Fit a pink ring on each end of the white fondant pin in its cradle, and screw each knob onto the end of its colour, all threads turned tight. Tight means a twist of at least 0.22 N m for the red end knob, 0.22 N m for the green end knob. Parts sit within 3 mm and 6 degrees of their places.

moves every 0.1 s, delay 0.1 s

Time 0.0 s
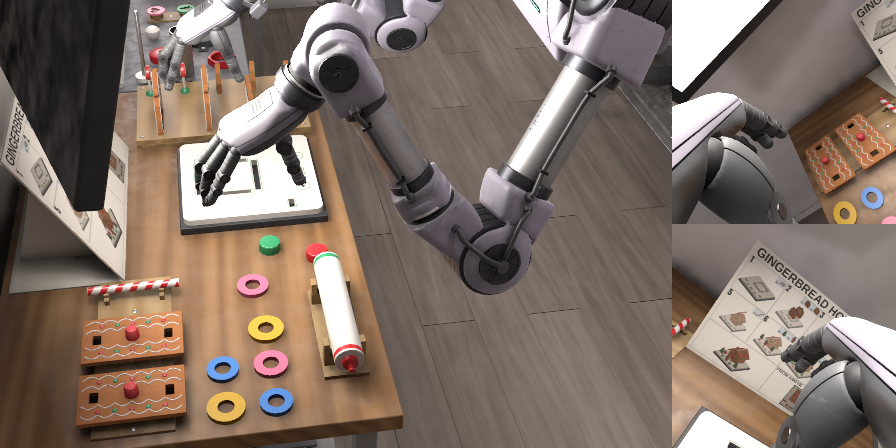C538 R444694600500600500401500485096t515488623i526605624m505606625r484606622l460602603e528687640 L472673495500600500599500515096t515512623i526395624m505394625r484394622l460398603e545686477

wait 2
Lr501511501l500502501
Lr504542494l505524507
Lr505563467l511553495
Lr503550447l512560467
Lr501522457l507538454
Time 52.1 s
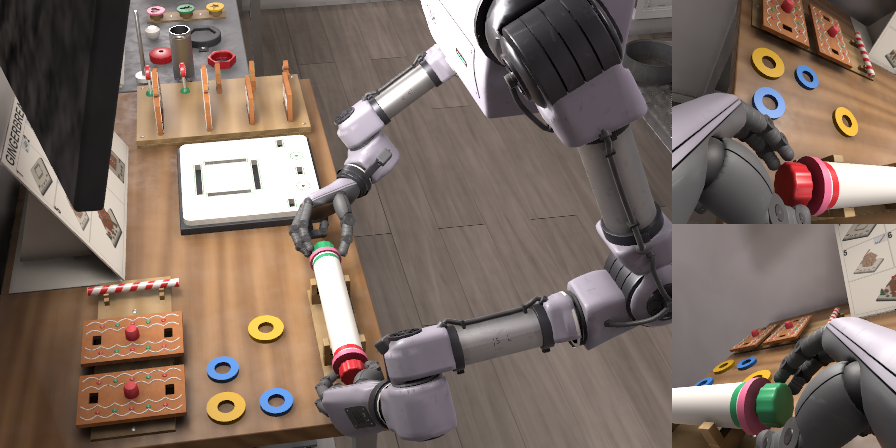C538 R495753560501548412405473484044t515518624i523576625m505576626r489540564l473538558e567678624 L505753487512542590585448513042t515481624i523424625m505424625r489459561l473461554e594692468

R502502500494501542500l500500501 L497503501505502460500r500500503l500501503
R501501500494500534500 L497502501505502468500l500501502
R501500499496500517500 L498501500502502484500
Ll500500501
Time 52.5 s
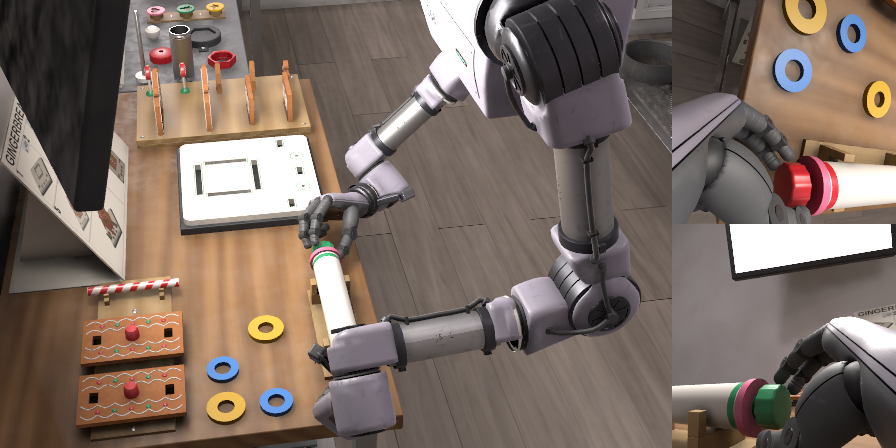C538 R494754560475535410433426490044t515518624i523576625m505576626r489540566l473537559e558687615 L504753487530525592548413508043t515482624i523424625m505424625r489460566l473462559e577698470

L502500501
R500500499500499500500
L499500500501500500500
Rt500502500i500498500m500497499 L500500500t500499500i500502500m500502500
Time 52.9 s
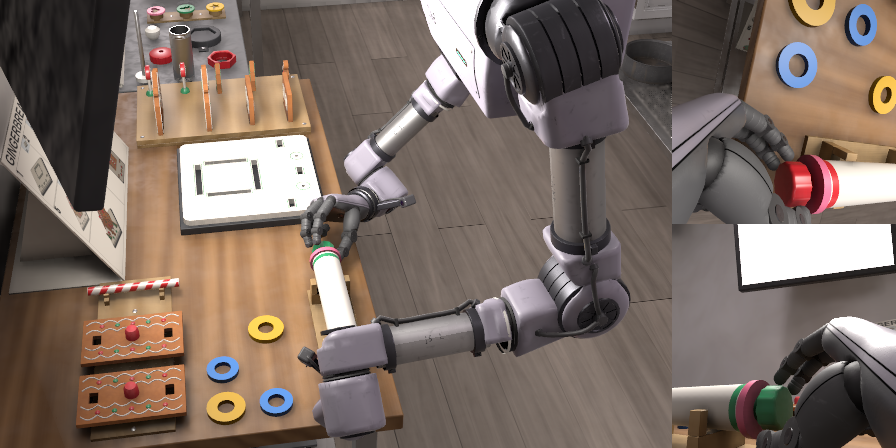C538 R495753560474533409436424490044t515518624i523576625m505576626r489540566l473537560e557688614 L504754487532524592545411507043t515482624i523424625m505424625r489460566l473462559e576698470

Rt500505500i500495500m500494499 Lt500496500i500505500m500505500
Ri500495500 Lm500505500
Rt500505500i499495500m500495500 Lt500496500i500505500m500505500
Rt500501500i500499500m500501500 Lt500496500m500504500
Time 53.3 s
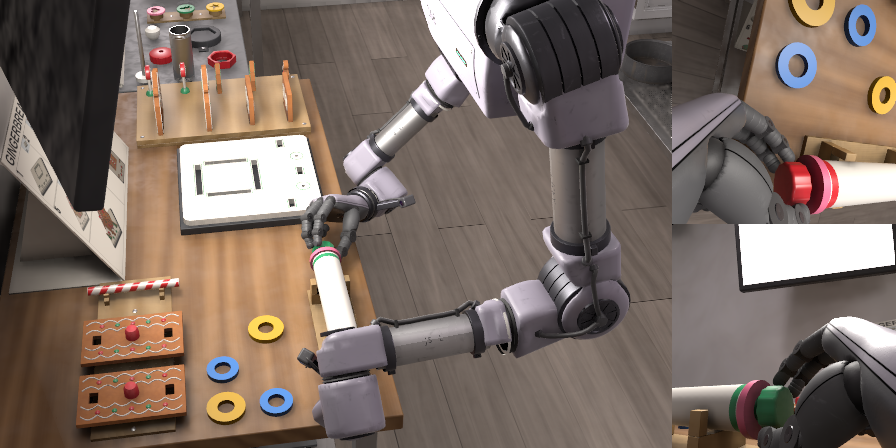C538 R495753560474533409436423490036t515521624i523572625m505572625r489540566l473537560e557688614 L504753487532523592545411507036t515479624i523428625m505428625r489460566l473462559e576698469

Rt500504499i500498499m500498499l500500499 Li500500499m500501500
Rt501510498i500495499m500495498r500500497l500500498 Lt500498500i500502500m500502499
Rt501513497i499493499m500493498l500500497 Lt501493499i500505499m500505498r500500498l500500498
Rr500500497 Lt501488497i499508498m500508497r500500497
Rt501511498r500500497l500500498 Lt501489498i499507499m500506498l500500497
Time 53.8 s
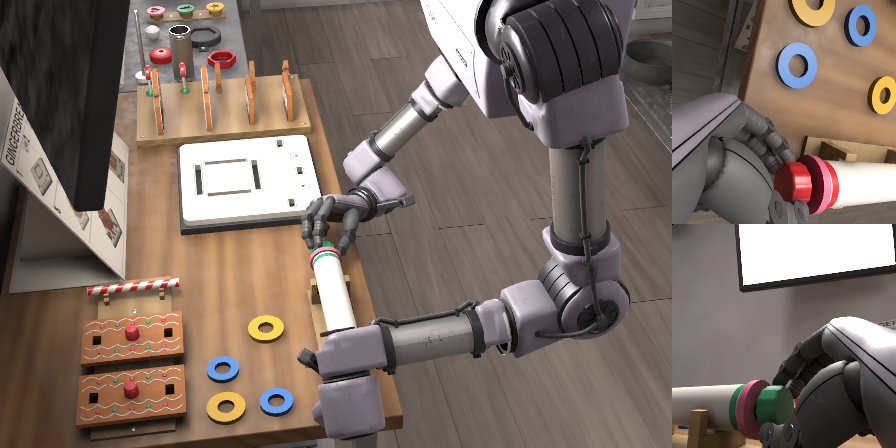C538 R495753560474533409436423490032t515524624i523570625m505571625r489540563l473537557e557688614 L504754487532523592545411507032t515477624i523430625m505430625r489460564l473462558e576698469

R500500500500500496500t500508499i500495499l500500498 L500500500499500503500t501489498i499507499m500507498r500500497
R498499500503500478500r500500497l500500498 L502498501496500521500r500500497l500500498
R498499500507499461500m500495499r500501497l500500498 L504497501494500539500l500500498
R499498500507500460500t501511498m500495499l500501498 L505497501494500540500t501487497r500500497l500500498
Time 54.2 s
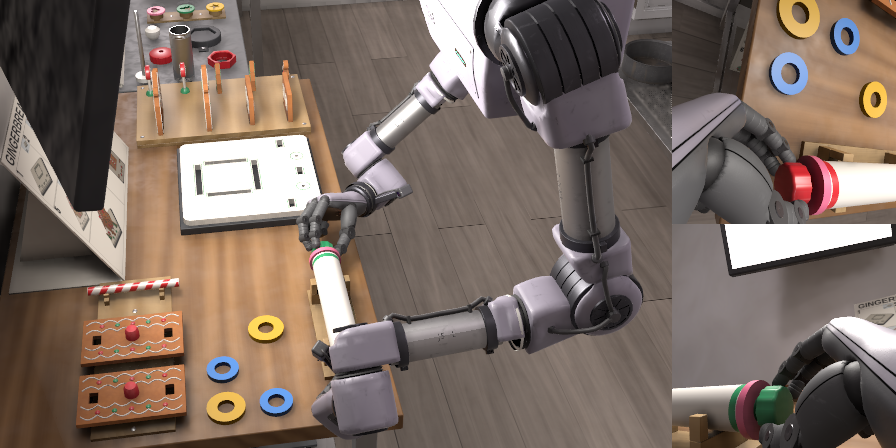C538 R494753560483540410422439488032t515524624i523570625m505570625r489540560l473537555e560686617 L504753487527532591562422509031t515477624i522430625m505431625r489460561l473462556e580697470

R498499499506501467500t501511497i499493498m500493498r500501498l500501498 L503498501495499534500t501486497i499508498l500500498
R498500499505501471500t501513497i499492498m500492498r500501498l500501498 L504499501495499530500t500486497m500507498r500499497l500499498
R498500499505500473500t500511497 L504499500495499528500l500499498
R498500499505500474500t500512497r500501499l500501499 L503500501496500527500r500499498l500499498
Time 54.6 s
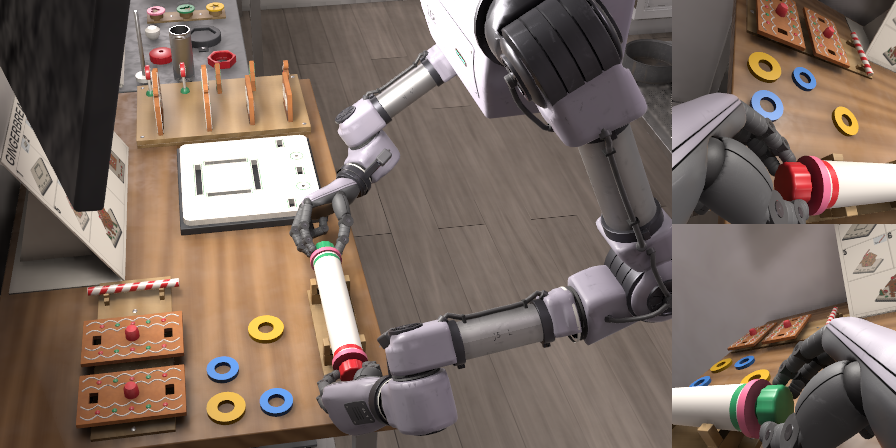C538 R494753560509551414402490484031t515524624i523570625m505570625r488542556l473539552e569677625 L505753487504549587593467514031t515477624i523430625m505431625r488459557l473461553e598690469

R497500499505500474500r500501499l500501499 L503500501497500527500
R497501499505500473500l500501499 L504500501496499527500
R497501499505500471500t501513497l500501499 L504501501496499528500r500498499l500499499
R498502499506500469500 L504502501496500531500
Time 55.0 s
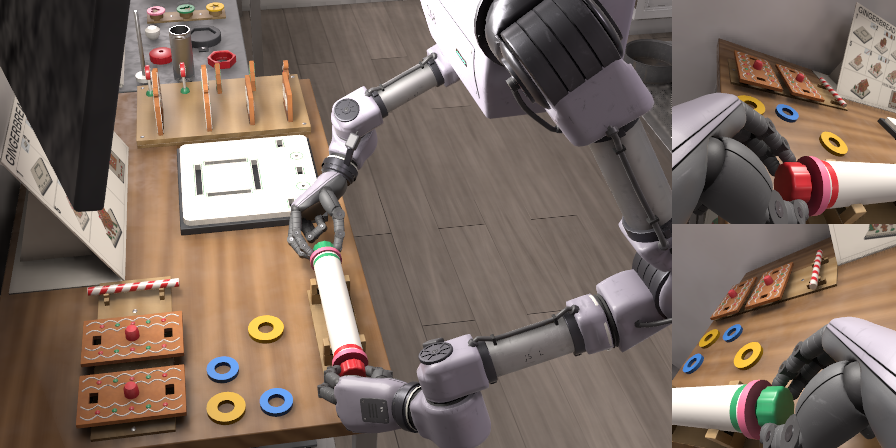C538 R494753559526549417404525484031t515524624i522569625m505570625r488543556l472540551e570678621 L505753487486552584599503515031t515477624i523430625m505431625r488458556l473461552e602687465

R498502500506500468500 L504502501495500532500
R498503500506500465500 L504503501495500534500
R498503500507500461500 L504504501495500538500
R498504500507499458500t502512497i500495499m500494498 L503504500494500542500
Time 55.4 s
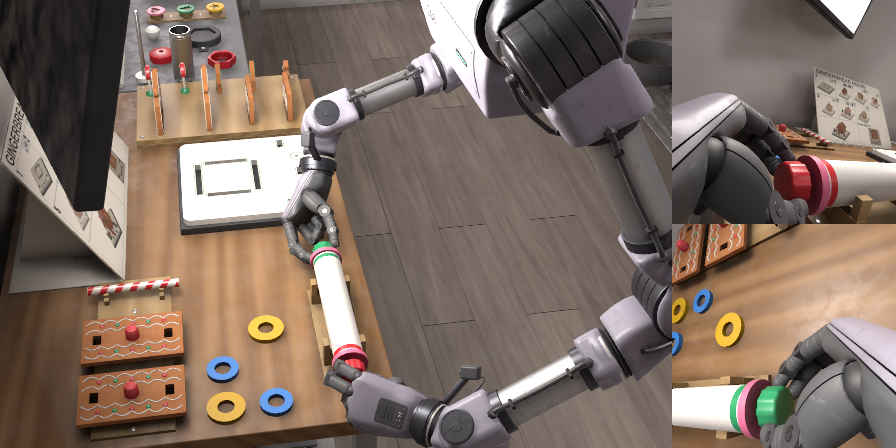C538 R493753559548537420428568489031t515524624i522569625m505570625r488543556l472540551e564684616 L506753487462545581586550513031t515476624i523430625m505430625r488457555l472460551e600687457

R499503500505499471500t502513497i500494499m500493498 L502502500496499530500
R500501500502499488500t501514497 L500501500499500512500
hold
Rt501512498i500495499m500494498 L500500500500500500500
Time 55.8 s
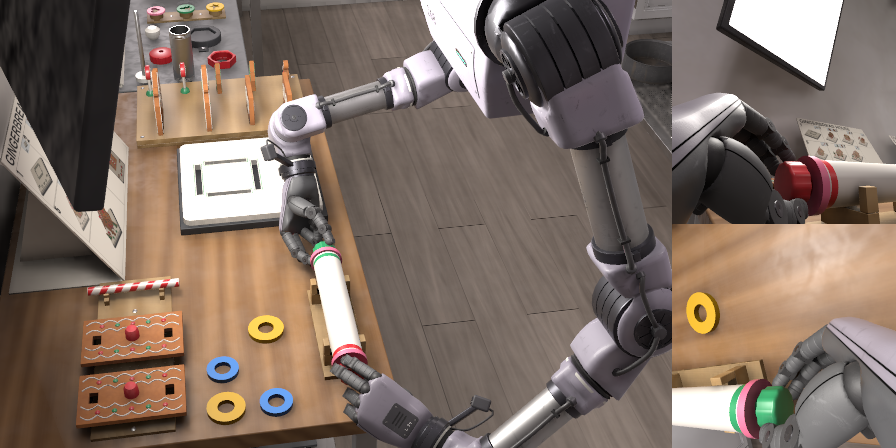C538 R493754559558523422456589493031t515524624i522569625m505570625r488543556l472540551e553691611 L506754487448533579563577510031t515476624i523430625m505430626r488457555l472460551e589693456

Rt501510498m500495498
Rt500508499i500496500m500496499 Lt500489498i499507499m500507498
R500500500500500501500t500503500i500498500m500498500 L500500500500500499500t500496499i500503499m500503499
R501500500500500503500t500500499i500500499m500500501 L500500500500500497500t501500500i500499500m500499500
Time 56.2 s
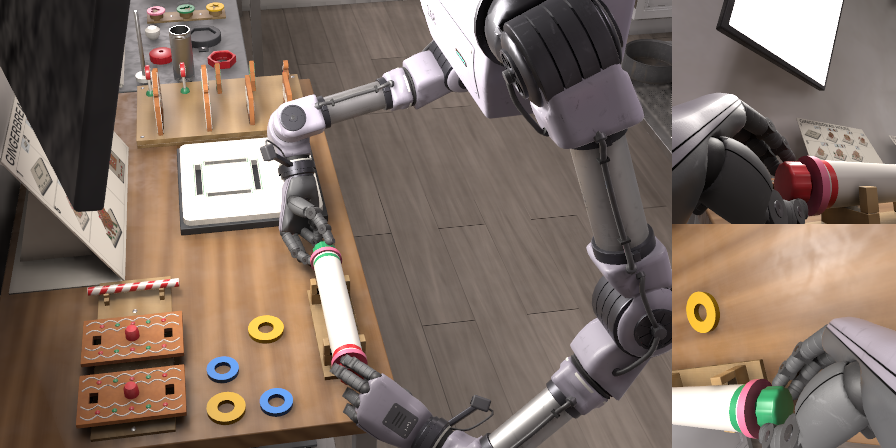C538 R493754559559523422455589493032t515523624i522570626m505570625r488543556l472540551e553691611 L506753487448533579564576510031t515476624i523430625m505430626r488457555l472460551e589693456

R501499500499500508500t500500499i500501500m500501500 L500500500501500492500t500501500
R502498500498500514500t500500499i500501500 L500500500503501486500i500499500m500499500
R502498500496500524500t500499500i500501500m500501499 L499499500504501477500t500501500i500499500m500499500
R503498500494500532500t500498501i500502500m500502500 L498498500505500468500t500502500i500498500m500498500
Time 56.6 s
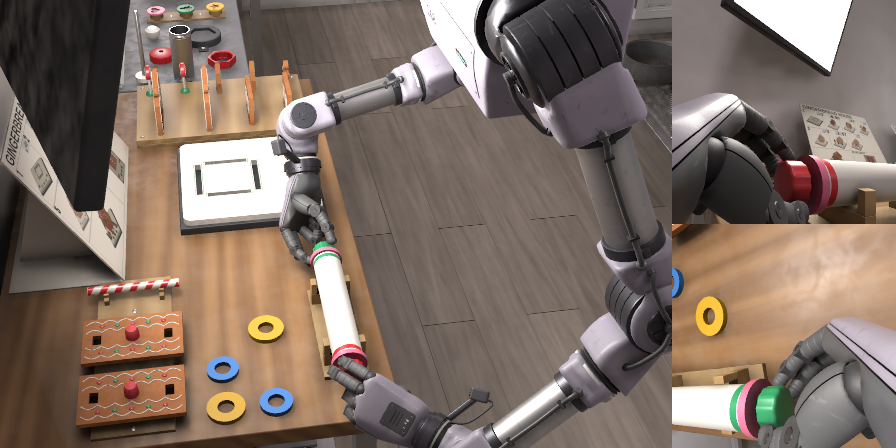C538 R493753559554531422441580491035t516522624i523571625m505571625r488543556l472540551e557689613 L506754487455539580575565512035t515478624i523428625m505428626r488457555l472460551e593691456

R504498500494500535500t499496501i500504500m500504500 L498498500505500465500t500504500i500496500m500496500
R504498501494501536500 L497498500505499465500t500503500i500496500
R503499501494501536500t500498500r500499502l500499502 L496498500505499465500
R503499501494501533500i500501500r500499505l500499504 L496498500504499467500i500500499r500502503l500501503
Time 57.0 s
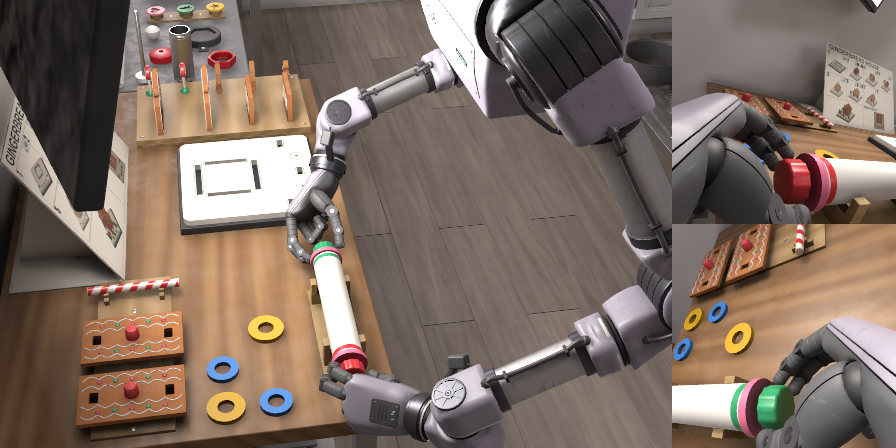C538 R494753559534547419410540485042t515518625i523575625m505575625r488543556l472540551e568682618 L506753487478550584597519514042t515481624i523423625m505424626r488457555l472460551e602686459

R503500501495501530500r500499506l500499504 L496499499504500469500t500501500i500501500r500503506l500501504
R503500501495500528500r500499505l500499505 L496501499504500471500r500502507l500501505
R503501500495500527500r500499505l500499504 L497501499504500472500m500500499r500501506l500501505
R502501501495500528500r500499504l500499504 L497501500504500471500r500500505l500501504
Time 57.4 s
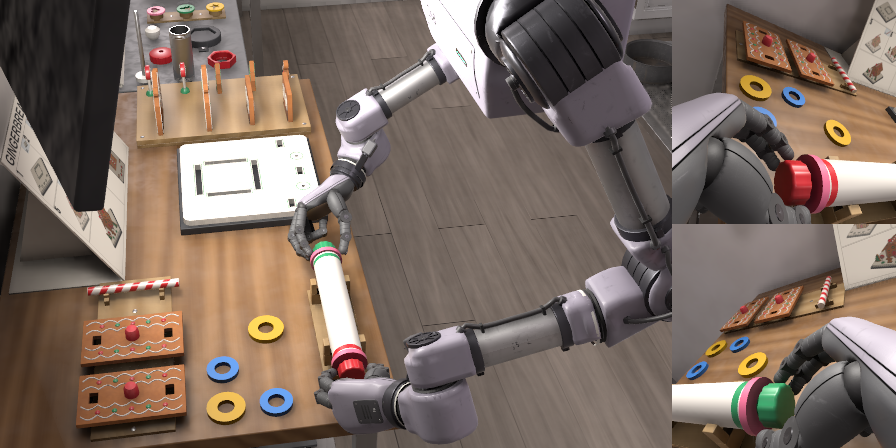C538 R495753559512552415401496484043t515518624i523575625m505575625r489541562l473539556e570677623 L505753487501549587595473514043t515482624i523424625m505424626r489459562l473461555e600688467

R502501501495500529500r500499503 L497502500504500470500l500501503
R501500501494500530500 L497502500504500470500r500500502
R502501501493500536500 L497503500506501464500
R502503500492500543500 L497503500507501458500
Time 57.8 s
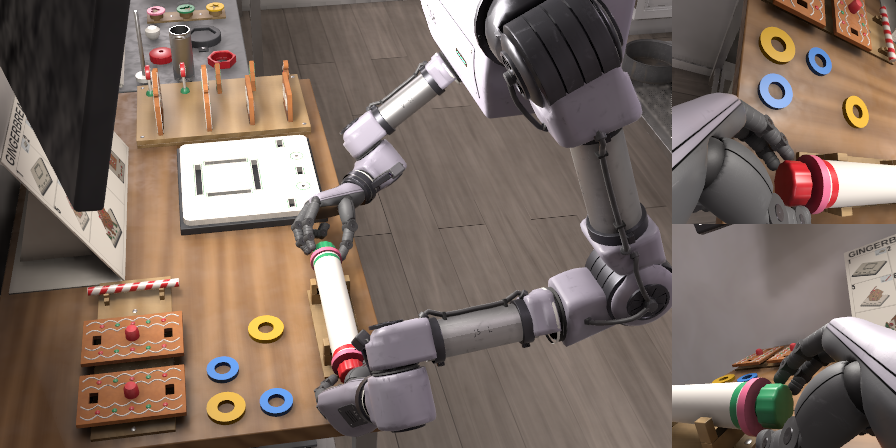C538 R495753560490546412413453486043t515518624i523575625m505575625r489540566l473538559e566680622 L505753487520539590574434512043t515482624i523424625m505424625r489460566l473463559e590693470

R501502499494500533500 L497502499505501468500
R500500498497500515500 L499501499502502485500
hold
hold
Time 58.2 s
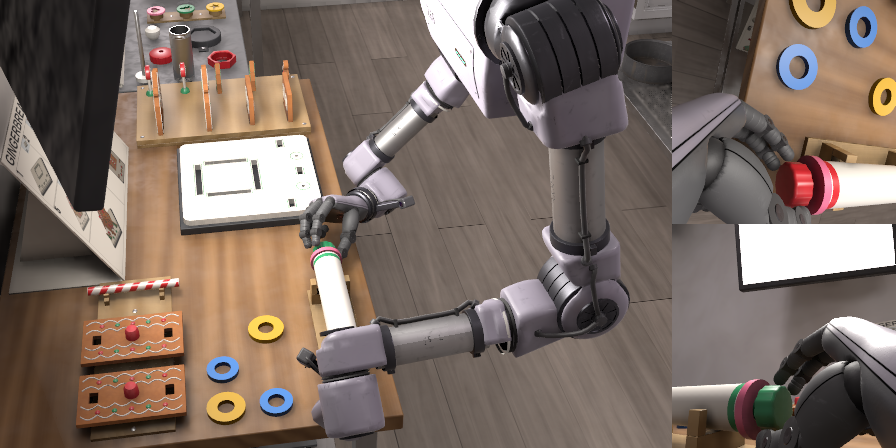C538 R495754560473533410437423490043t515518624i523575625m505575625r489540566l473538559e557688614 L504754487532523592544411507043t515482624i523424625m505424625r489460566l473463559e576698470

hold
hold
L500500501
hold
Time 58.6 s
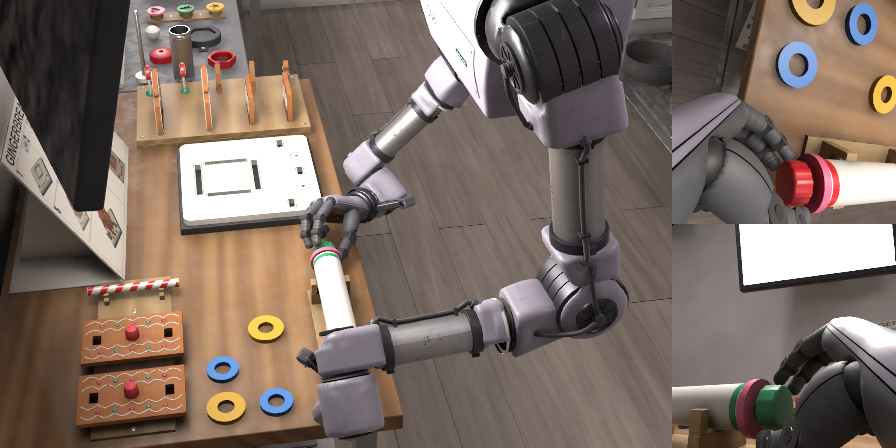C538 R495754560474533409437423490043t515518624i523575625m505575625r489540566l473538559e557689614 L504754487533523592544411507043t515482624i523424625m505424625r489460566l473463559e575698470

L500500501
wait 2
Rt500501500i500499500m500499500 Lt500499500i500501500
Rt500504500i500496500m500496500 Lt500496500i500504500m500504500
Rt500505500i500495500m500495500 Lt500495500i500505500
Rt499505500i500495500m500495500 Li500505500m500504500
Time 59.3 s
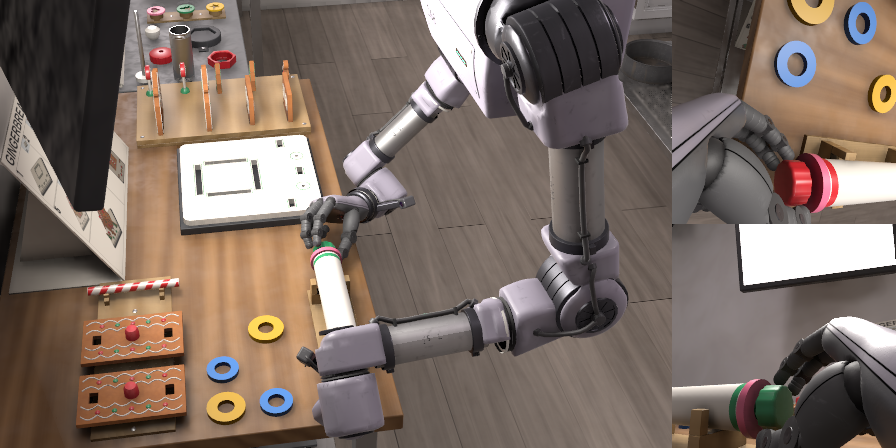C538 R495754560474533409437423490041t516519624i523574625m505574625r489540566l473538559e557689614 L504754487533523592545411507041t515481624i523425625m505425625r489460566l473463559e575698470

Rt499505500i500496500m500496500 Lt500496500i500501500m500504500
Rt500504499i500498499m500498499 Lt501498500i500502500m500501500
Rt501509498i500496499m500497498r500500497l500500498 Lt501494499i500504499m500502499r500500498l500500498
Rt501513496i499493498m500494497 Lt501491498i500506499m500503499r500500497
R500500500500500499500t501513497m500494498r500500497l500500497 L500500500500500501500l500500497
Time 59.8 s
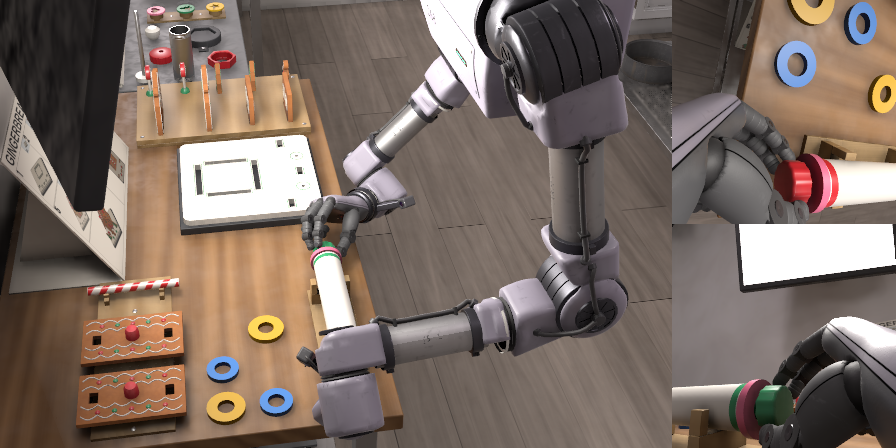C538 R495754559474533409437423490033t515523624i523571625m505570625r489540565l473538559e557689614 L504754487533523592545411507033t515477624i523428626m505429625r489460566l473463559e575698470

R499499500503500484500t501513497i499492498m500493498r500500497 L501499500498500516500t501490498i499507499m500505499r500500497
R498498500506499464500l500500498 L502497501495500536500r500500497l500500498
R499498500507499459500m500494499r500500497l500500498 L504497501494499541500t501488498i499507499m500505499l500500498
R498498499506501465500r500501497l500500498 L503497500494499535500t500487497i499508498m500506498r500500497l500500498
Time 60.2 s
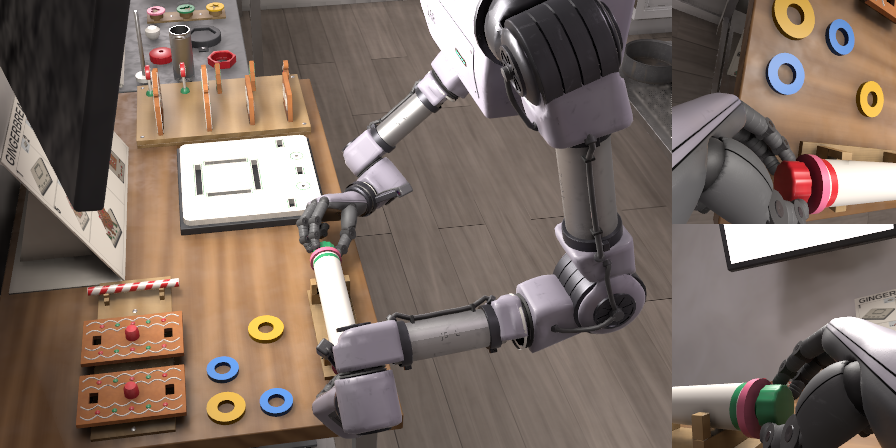C538 R495754559485542410419443487031t515524624i523571625m505570625r489540561l473538556e563684619 L504754487526534590566425509032t515476624i523429626m505430625r489460562l473463556e583696471

R498499499506501470500 L503498501495499531500t500486497l500499498
R498499499505500472500t502513497r500501498l500501498 L503499501496499529500r500499497l500499498
R498499499505500473500 L504499500496499528500l500499498
R497499499505501472500r500501498l500501498 L504499501496500528500r500499498l500499498
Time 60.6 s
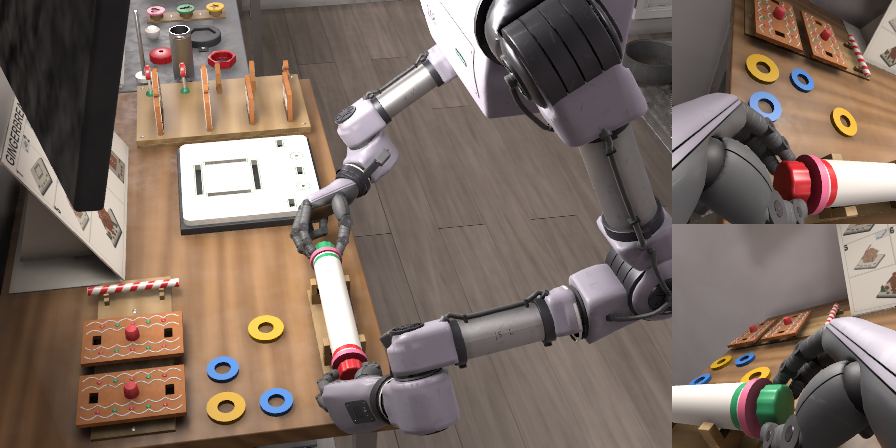C538 R494753559508551414402487484031t515524624i523571625m505570625r488541558l473538553e569677624 L505753487505548587593465514031t514476624i523430625m505430625r488459558l473462553e597690469

R497500499505501473500 L504500501496500527500
R497500499505500472500 L503500501496500528500
R497501499506500469500i499492499r500501499l500501499 L503501501496500530500t502487497r500499499l500499499
R497502500506500468500 L504501501496500532500
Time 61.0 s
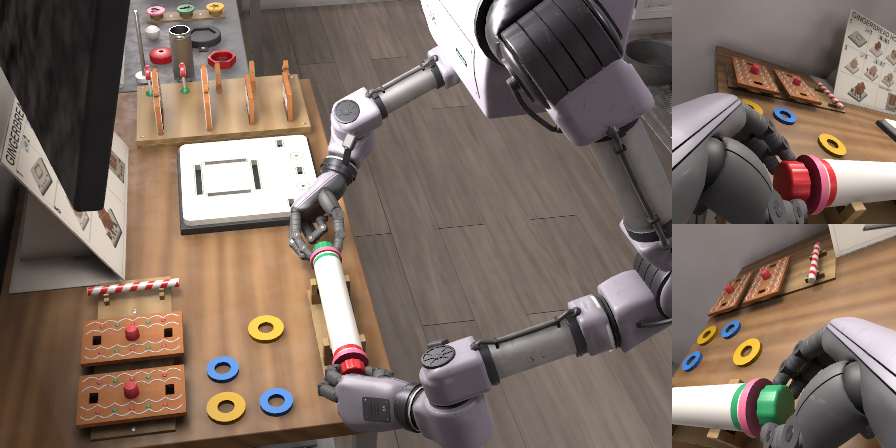C538 R494753559528548417406529485031t514524624i523571625m505570625r488542556l472539552e570679620 L505753488484552584599507515031t514476624i523430625m505430625r488458557l472461551e603686463

R497502500506500465500 L504502501495500535500
R497503499507500461500 L504503501494500539500
R497503499507499459500 L503503500494500541500
R498502500505499469500 L502502500496500531500
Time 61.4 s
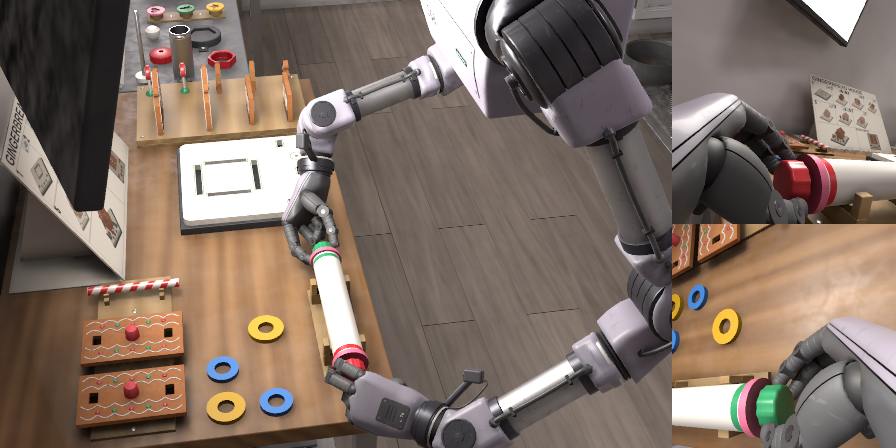C538 R493754559549535420432573490031t515524624i523571625m505570625r488543555l472540551e562687614 L506754488459543580582556512031t515475624i523429625m505429625r488457556l472460551e597689457

R499501500503499486500
L501500500500501503500
R501500500
Rt503513497
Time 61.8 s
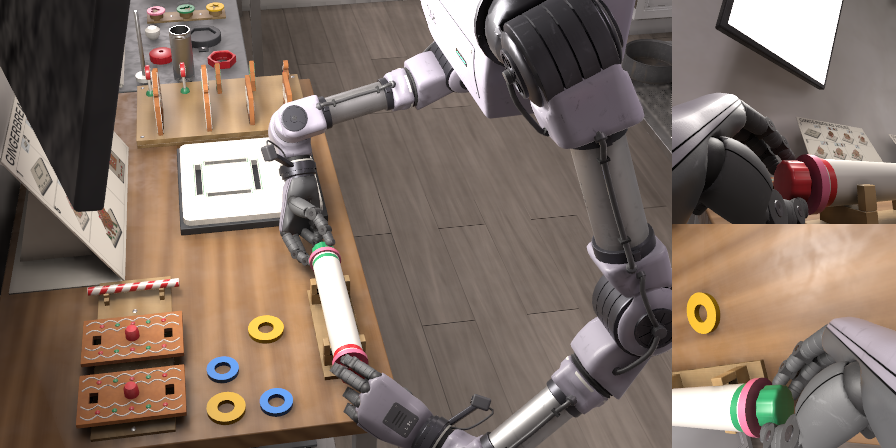C538 R493754559558524422455589494031t515524624i523571625m505570625r488543555l472540551e553691611 L506754488448533578564577510031t515476624i523429625m505429625r488457556l472460551e589693456

Rt503512498m500494498 Lt500489497
R500500500499500501500t501505499i500497499m500497499 L500499500500500499500t500495499i500503499m500503499
R500500500499500503500t499500500i500501500m500501500 L500499500500500497500t501500500i500499500m500499500
R501499500499500507500t499500500 L500499500501500492500t501500500
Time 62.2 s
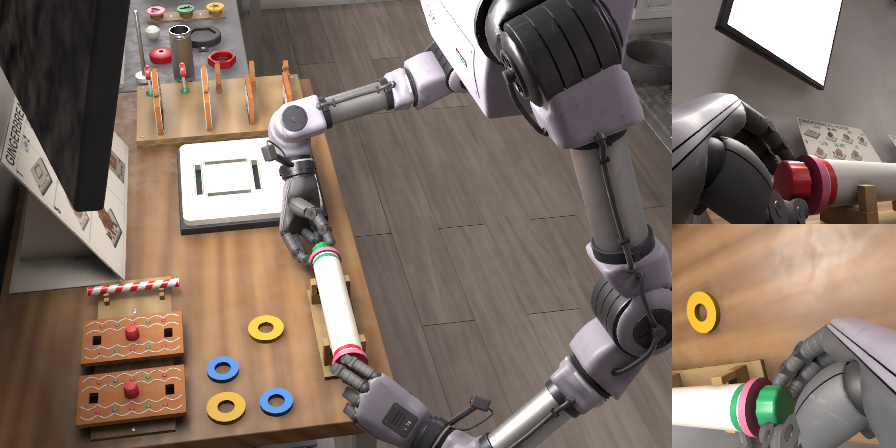C538 R493754559558524422455589493032t516524624i523571625m505570625r488543555l472540551e554691611 L506754488448533579564576510032t515477624i523430625m505430625r488457556l472460551e589693456

R501498500498500513500t500499500i500501500m500501500 L499499500503500487500i500499500m500499500
R502498500496500522500t500499500m500501500 L499499500504501478500t501500500i500499500m500499500
R502498500495500531500t500498500i500502500m500502500 L498499500505501469500t500501500i500498500m500498500
R504498501495500535500t500496500i500504500m500504500 L498498500505500465500t500504500i500496500m500497500
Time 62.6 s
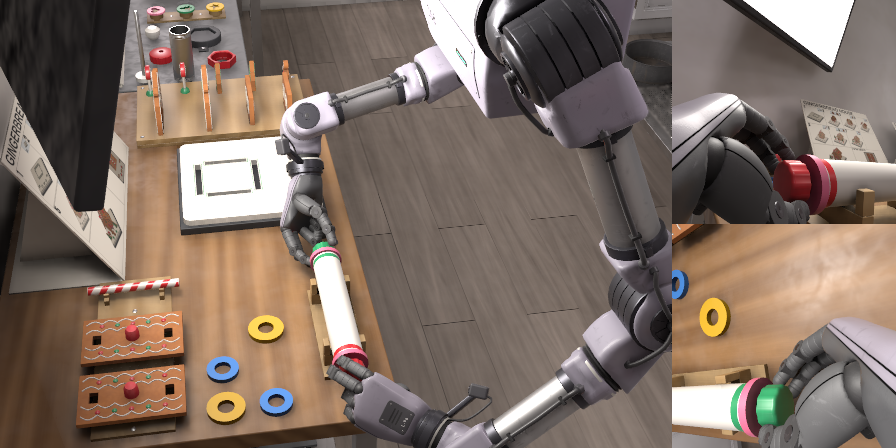C538 R493753559553532421438578490035t515522624i523572625m505572626r488543555l472540551e559688613 L506754488456540581578561512035t515478624i523428625m505428625r488457556l472460551e595690456

R504498501494500536500t499495500m500503500 L497497500505499465500t500503500i500497500
R503499501494500536500t500497500i500502500m500502500r500499503l500499503 L496497499505499465500
R503499501494501534500t500499500r500497506l500499504 L495499499505499467500t500501500m500499500r500502504l500502504
R504500501495501530500r500497507l500499504 L496500499504499469500t500501500r500503506l500501504
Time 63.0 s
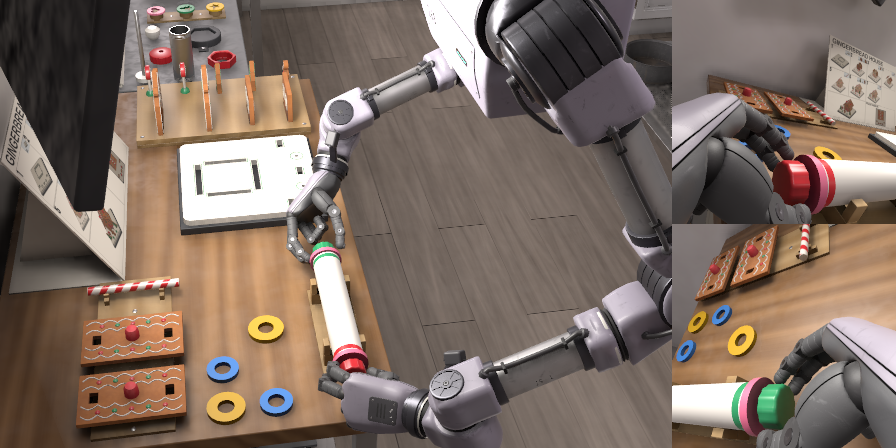C538 R494753559532548418408535484043t515518624i523576625m505575626r488543556l472540551e570680619 L505753488481550584598513514041t515481624i523424625m505425625r488457556l472460551e603686462

R503501501495501528500r500499506l500499505 L497501499504500471500r500502508l500501504
R503501501495500528500r500500505 L497501499504500471500l500501505
R502500501495500528500l500499503 L498502500504500471500r500500504
R502500501495500529500l500499502 L498502500504500470500l500501504
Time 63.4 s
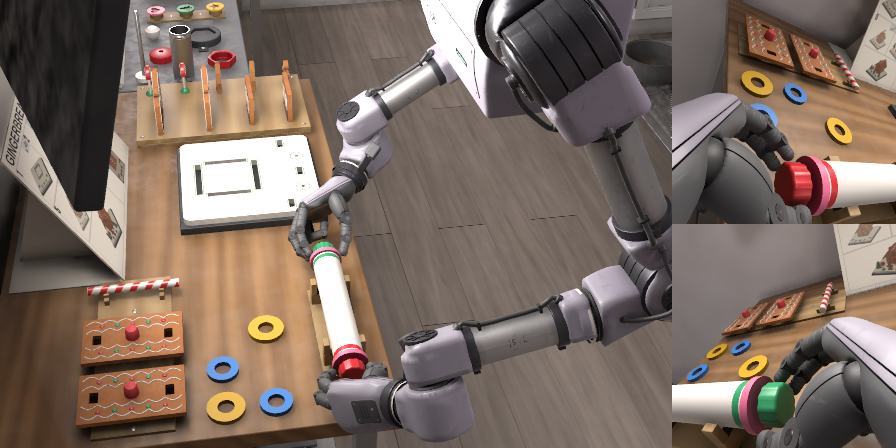C538 R495754559510551415402492484043t515518624i523576625m505576626r489540564l473538558e570677624 L505753487502548588594470514042t515482624i523424625m505425625r489460564l473462556e598689468

R502501501495500530500 L497502500504501470500
R502502500494500535500 L497502500506501466500
R502503500492500542500 L497503500507501458500
R501501499493500534500 L498503499505501465500
